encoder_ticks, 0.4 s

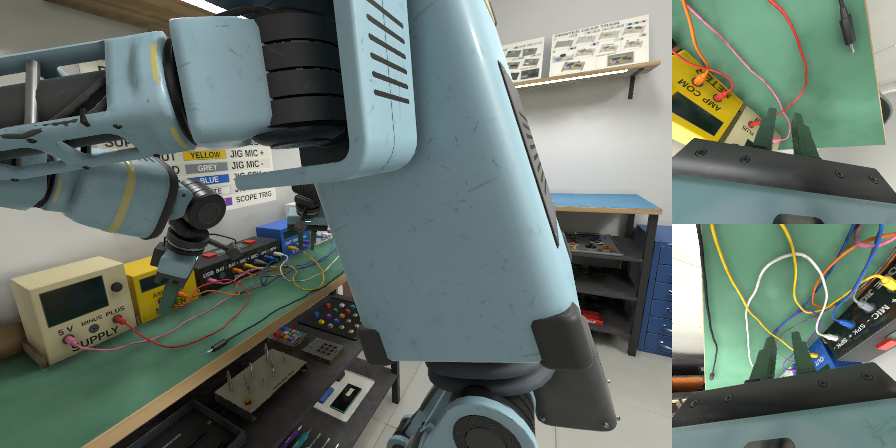R joints 107 38 -115 125 -126 87 -32, 417 -202 886, 34 -27 -90, 78 62 12, 23. L joints 104 44 -112 128 47 -84 137, 422 214 888, 40 20 -90, -67 73 -14, 23. Torso joints 467. Base. Camera -158 490 1143, 54 -81 -22, -84 -55 -6
3266,2475,742,3473,609,3037,1684,23,3235,2545,772,3504,2588,1087,3608,23,467,0,0,2048

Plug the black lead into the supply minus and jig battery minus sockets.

3280,2654,708,3526,619,3057,1716,23,3200,2471,806,3500,2670,965,3787,24,468,0,0,2048
